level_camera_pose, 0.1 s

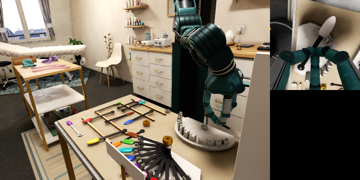R 234 281 452, 0 100 1, -93 0 -36, 0, tips 0 -9 153, 6 4 152, -7 4 152. Base. Camera 377, -2 35 93, 100 6 0
R558570363500600501407500464000t500500500i500500500m500500500 B500500500

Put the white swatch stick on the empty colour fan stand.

R558571363t500509495i489494493m510494494
